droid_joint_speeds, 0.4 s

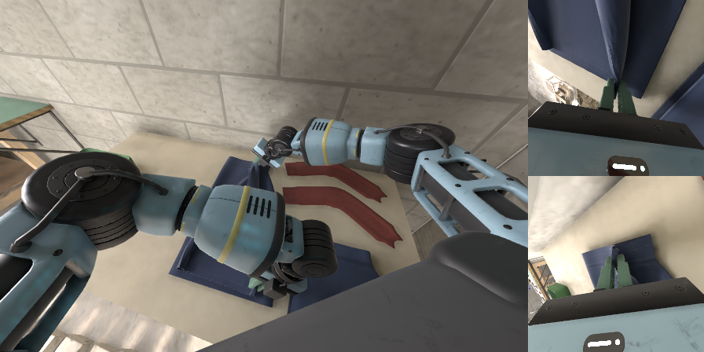R joints 109 30 -104 70 -102 35 -90, 716 -160 43, 54 31 -78, -49 -64 -59, 7. L joints 117 -16 -111 100 94 -96 85, 296 -40 45, 9 46 -88, -48 -75 -44, 9. Torso joints 413. Base. Head -17 46. Camera 187 -24 521, 67 -21 -72, -30 -96 0

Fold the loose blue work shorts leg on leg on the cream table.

[-0.02, 0.04, -0.02, 0.05, -0.05, -0.03, 0.04, 0.93, -0.08, -0.02, -0.04, -0.01, -0.07, 0.01, 0.04, 0.95, -0.001, 0.000, 0.000, 0.000, 0.00, 0.00]
